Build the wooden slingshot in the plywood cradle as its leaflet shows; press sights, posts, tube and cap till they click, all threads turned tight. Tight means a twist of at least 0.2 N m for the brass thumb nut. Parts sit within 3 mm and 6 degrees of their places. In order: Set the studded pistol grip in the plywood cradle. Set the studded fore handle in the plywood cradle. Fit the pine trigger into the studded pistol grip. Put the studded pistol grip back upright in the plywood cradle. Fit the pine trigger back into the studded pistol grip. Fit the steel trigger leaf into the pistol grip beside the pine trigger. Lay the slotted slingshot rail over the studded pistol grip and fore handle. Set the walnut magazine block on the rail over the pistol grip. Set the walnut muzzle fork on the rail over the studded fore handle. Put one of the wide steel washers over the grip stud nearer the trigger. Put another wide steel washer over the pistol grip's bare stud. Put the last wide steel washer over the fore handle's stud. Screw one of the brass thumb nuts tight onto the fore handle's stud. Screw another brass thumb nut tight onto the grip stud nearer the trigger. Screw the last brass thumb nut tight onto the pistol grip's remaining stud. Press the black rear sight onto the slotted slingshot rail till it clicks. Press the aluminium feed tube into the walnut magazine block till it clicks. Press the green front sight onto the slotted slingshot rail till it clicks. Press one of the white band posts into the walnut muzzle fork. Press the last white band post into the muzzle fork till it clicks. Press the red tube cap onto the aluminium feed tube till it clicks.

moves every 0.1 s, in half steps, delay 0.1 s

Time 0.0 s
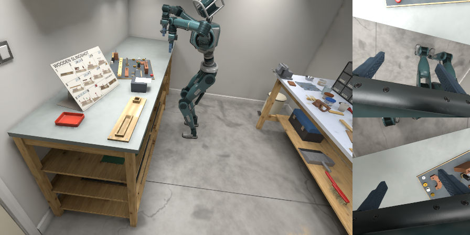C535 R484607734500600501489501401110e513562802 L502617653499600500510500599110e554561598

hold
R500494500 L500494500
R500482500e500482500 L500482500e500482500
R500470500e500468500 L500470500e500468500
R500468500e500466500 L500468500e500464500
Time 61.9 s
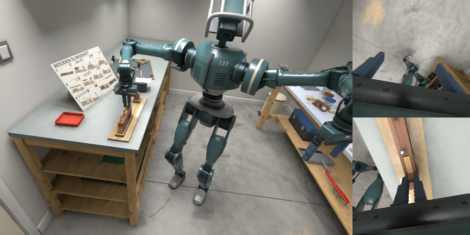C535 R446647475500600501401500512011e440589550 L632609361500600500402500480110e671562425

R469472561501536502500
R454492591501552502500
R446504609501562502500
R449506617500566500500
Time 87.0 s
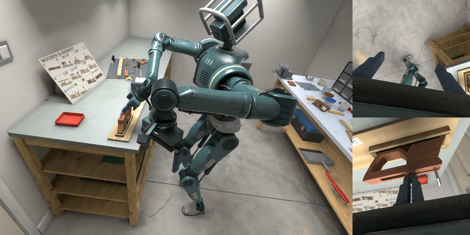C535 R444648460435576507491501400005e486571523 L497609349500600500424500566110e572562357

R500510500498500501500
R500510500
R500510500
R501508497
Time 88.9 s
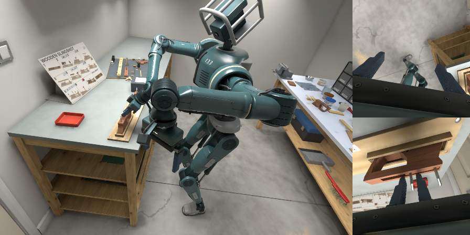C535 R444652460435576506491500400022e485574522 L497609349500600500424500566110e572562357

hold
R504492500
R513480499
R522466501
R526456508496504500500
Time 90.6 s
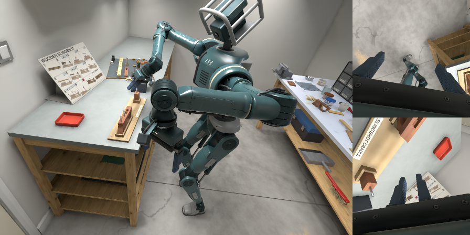C535 R446634502435576497448453429022e489565573 L497609349500600500424500566110e572562357

R492498580472526500500e539514584
R491498578471524499500
R492498577473524498500
R492498577473524498500
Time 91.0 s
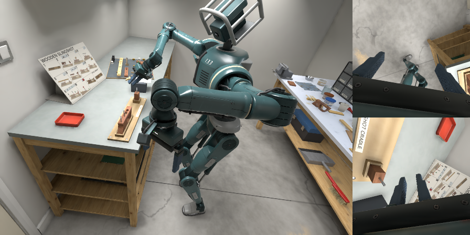C535 R444634519435576493436441451022e498569591 L497609349500600500424500566110e572562357

R492498577473526498500
R493498579473526498500
R493498579473524498500e566516560
R492498580472524496500
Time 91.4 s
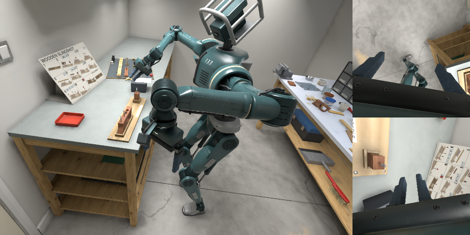C535 R442634535435575490428435476022e511574606 L497609349500600500424500566110e572562357

R492496580472524496500
R493498579472526496500
R493498579472526496500
R492498577472524496500
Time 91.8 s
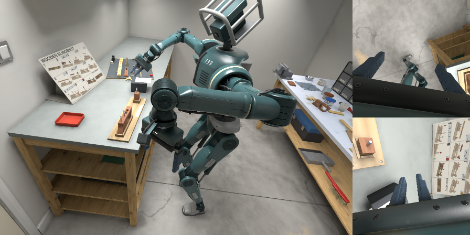C535 R441633552435575486424435504022e525579615 L497609349500600500424500566110e572562357

R491496578472524496500
R492498577474524495500
R493498579474524495500
R493500579474524495500
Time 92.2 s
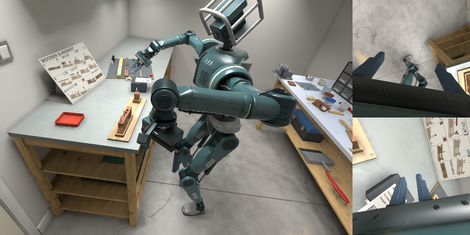C535 R439633568435574483425441530022e537583620 L497609349500600500424500566110e572562357

R492502580471524494500
R492502577471524494500
R492502577473524493500
R493504579473524493500
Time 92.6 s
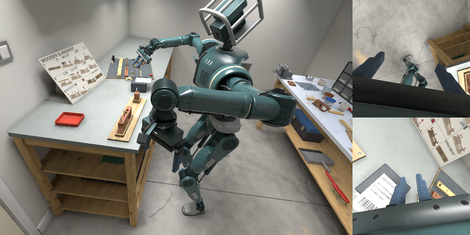C535 R437633585435573479430453554022e544585621 L497609349500600500424500566110e572562357

R492508580473524493500
R492510580473524493500
R491514575474522492500
R493526570474522492500
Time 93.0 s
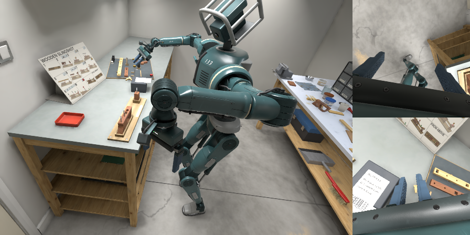C535 R436635602435572476439470573022e546586622 L497609349500600500424500566110e572562357

R493546555480518493500
R497570537488512496500
R497584518495506499500e475500497
R500592507e471500494
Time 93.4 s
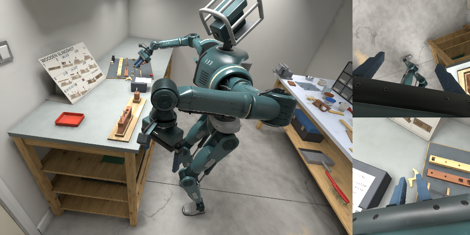C535 R435649610435572474445481582022e542587621 L497609349500600500424500566110e572562357

R499580503e471504494
R501562502e476506496
R500536500
hold
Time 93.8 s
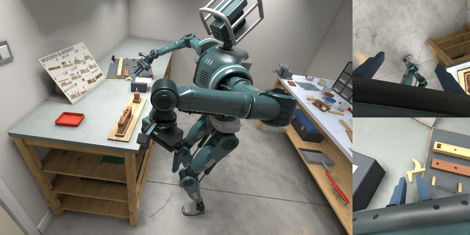C535 R435662611435572474446480582022e537587620 L497609349500600500424500566110e572562357

hold
hold
hold
R496510498
R493520497
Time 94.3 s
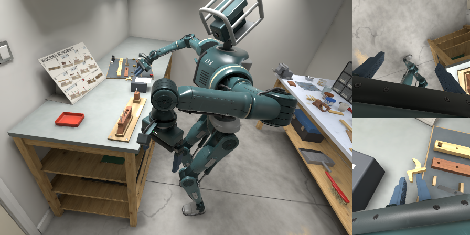C535 R435662611435572474446480582022e536588620 L497609349500600500424500566110e572562357

R490530495501500497500
R488532496
R487528494
R488522496
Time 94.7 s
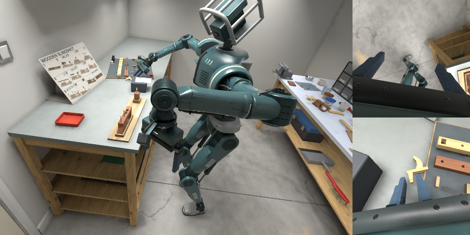C535 R433668610436572474445481581022e531590618 L497609349500600500424500566110e572562357

R493512497
R497504499
hold
R500500500
hold
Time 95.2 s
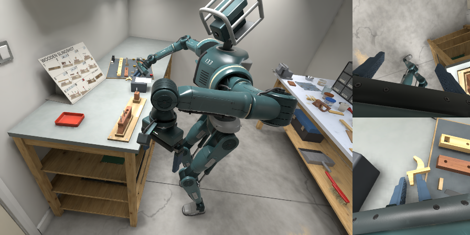C535 R432671609436572474445481581022e530590617 L497609349500600500424500566110e572562357

R500502500
hold
R497502499
R497504499
hold
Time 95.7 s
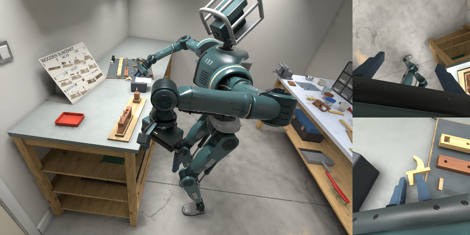C535 R431671609436572474445481581022e529591617 L497609349500600500424500566110e572562357

R499504498
hold
R500500500500500500478
hold
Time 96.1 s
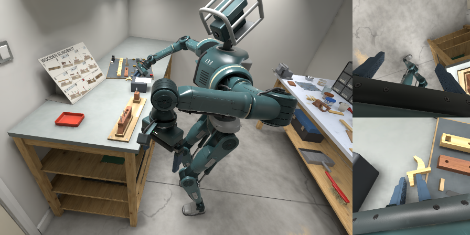C535 R431672609436572474445481581018e529591617 L497609349500600500424500566110e572562357

R500500500
hold
hold
hold
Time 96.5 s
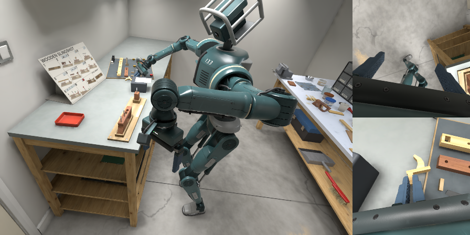C535 R431672609436572474445481582008e529591617 L497609349500600500424500566110e572562357

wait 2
R500494500
R500488500
R500482500
R500484500
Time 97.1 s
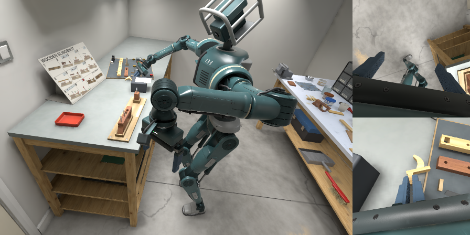C535 R431670609436573474445481581007e530590617 L497609349500600500424500566110e572562357

R500490500
hold
hold
hold
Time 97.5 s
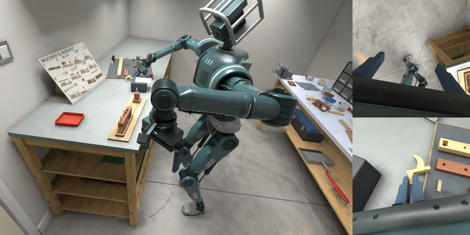C535 R431668609436572474445481581007e530589617 L497609349500600500424500566110e572562357

R500484500
R500466500
R500438500
R502416499500498500500
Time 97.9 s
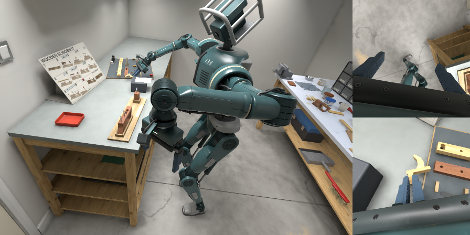C535 R431661609436572474445481582007e533587618 L497609349500600500424500566110e572562357

R503400493503496501500
R501400483507494503500
R503418466514488503500
R507440449519484505500
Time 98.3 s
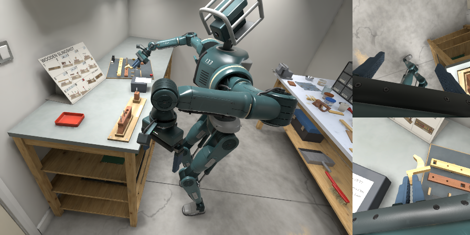C535 R431641605436573475442475578007e540584621 L497609349500600500424500566110e572562357

R507462438525480506500
R507476433526476508500
R508484432527476507500
R508488432527476507500
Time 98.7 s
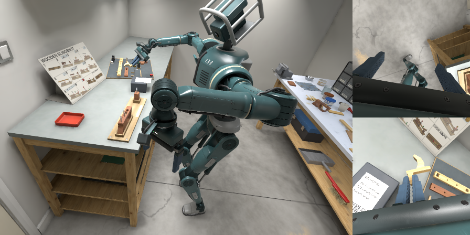C535 R433635592436574479432459561007e541584621 L497609349500600500424500566110e572562357

R507488430527476507500
R508490432525476506500
R508492432525476506500
R508494432526476505500
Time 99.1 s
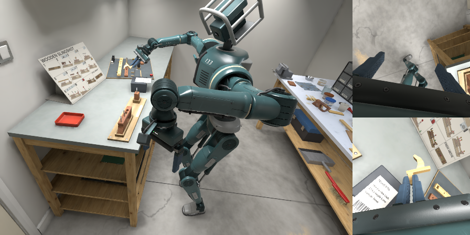C535 R435633577436574481426446540007e537582620 L497609349500600500424500566110e572562357

R508494432526476505500
R508496432526476505500e467478487
R508498432526476505500
R507496433526478505500
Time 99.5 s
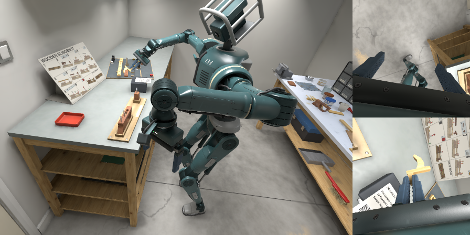C535 R437632562435575485424437514007e530578617 L497609349500600500424500566110e572562357

R507498433528478504500
R507496433528476504500
R508498432525476503500
R508498432525476503500
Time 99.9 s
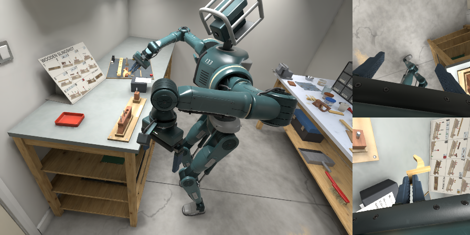C535 R438631548435576489425434488007e520574612 L497609349500600500424500566110e572562357

R508498432527476502500e450468463
R508496432527476502500
R508496432527476502500
R508496432526476501500
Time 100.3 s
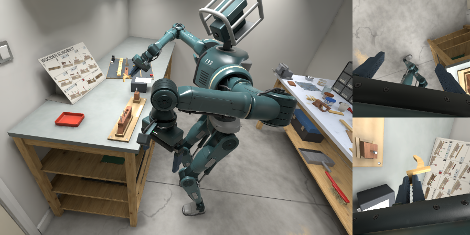C535 R440630534435576493431438463007e509568602 L497609349500600500424500566110e572562357

R508498432526476501500
R508496432527476502500
R508498432527476502500
R509498434526476501500e460470433
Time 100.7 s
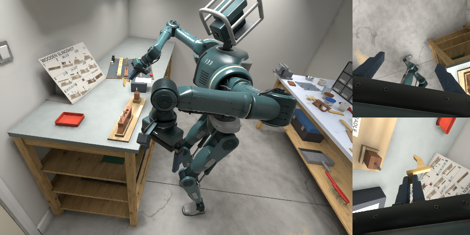C535 R442630519435576496441447440007e499563589 L497609349500600500424500566110e572562357

R509498434526476501500e464470428
R507496433526476501500e467474426
R508496432526474501500e473478428
R508496432525474499500
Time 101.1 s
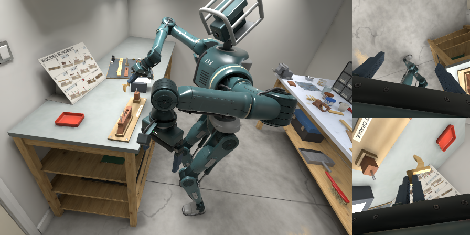C535 R443629505435576499454460421007e492558574 L497609349500600500424500566110e572562357

R508500432525476499500
R508502432525476499500
R508506432528476500500
R508508435528476500500
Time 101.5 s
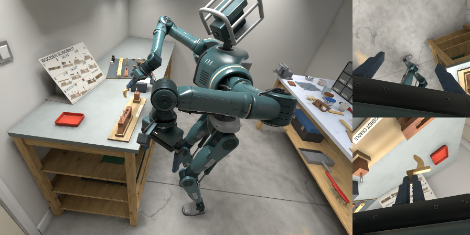C535 R445629491435576503469477408007e488555557 L497609349500600500424500566110e572562357

R507514438525478499500
R506516443521480499500
R507518449520482498500
R506520455518482499500
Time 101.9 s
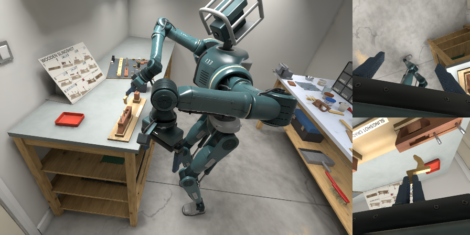C535 R447632478436576506483494402007e487556542 L497609349500600500424500566110e572562357

R504524467511488498500
R501526483506494499500
R501518495
hold
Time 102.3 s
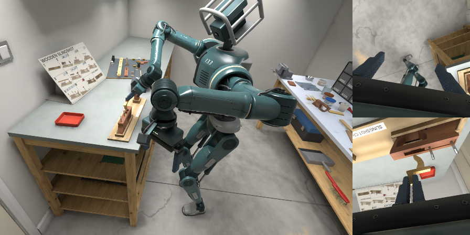C535 R447637474436576507489500401007e486559536 L497609349500600500424500566110e572562357

R500500500
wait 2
R498502501
R498504501
R498508501
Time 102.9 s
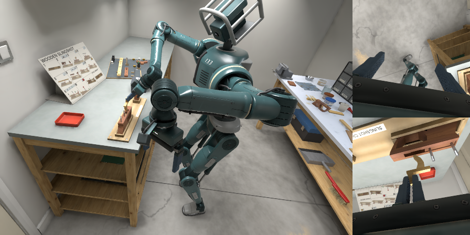C535 R447638474436576507489500401007e486560536 L497609349500600500424500566110e572562357

R500510500
R500512500
R500512500
R500510500
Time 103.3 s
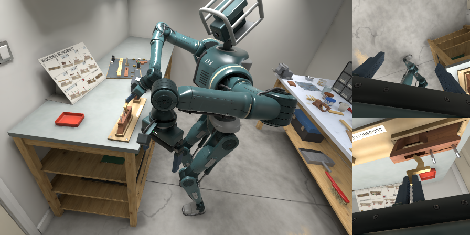C535 R447640474436576507489500401007e485561536 L497609349500600500424500566110e572562357

R500500500
hold
hold
hold
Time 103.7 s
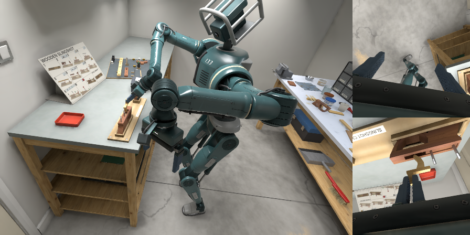C535 R447640474436576507489500401007e485561536 L497609349500600500424500566110e572562357

hold
hold
R502500499
hold
R504500500501500497500
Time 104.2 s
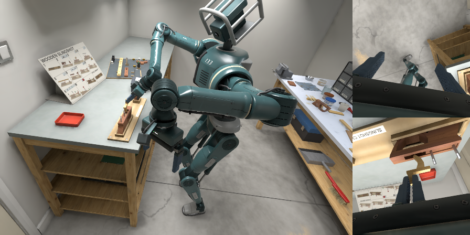C535 R447640474436576507489500401007e485561536 L497609349500600500424500566110e572562357

R503502501
R500502500
R500504500
R500506500
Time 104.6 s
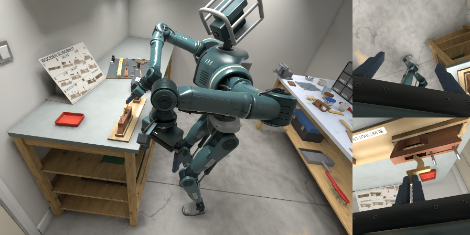C535 R447640474437577507489500401007e485561535 L497609349500600500424500566110e572562357

R500510500
R500510500
R500510500
R500510500
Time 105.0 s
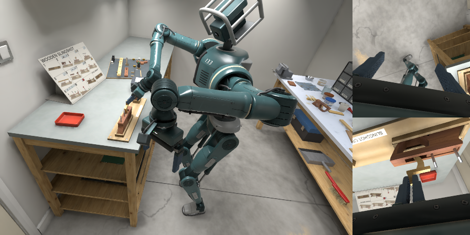C535 R447642474437577507489501401007e485562535 L497609349500600500424500566110e572562357

R500510500
R499510498
R499510498
R500510500
